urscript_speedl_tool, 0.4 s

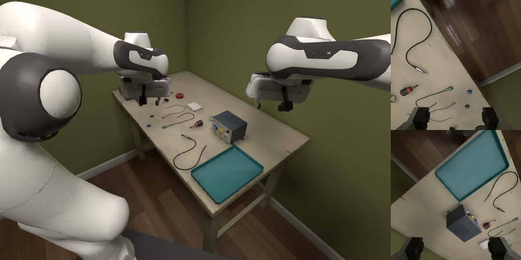R 269 364 574, -12 99 4, -99 -12 1, 73. L -205 431 709, 0 100 -1, -100 0 -7, 59. Camera 725, 0 64 77, 100 0 0

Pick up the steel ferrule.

speedl(in_tool([-0.029, 0.044, 0.045, -0.26, -0.16, -0.58]), a=5) # right
rq_move(35) # right
speedl(in_tool([-0.069, -0.142, 0.158, 0.01, -0.01, -0.73]), a=5) # left
rq_move(102) # left
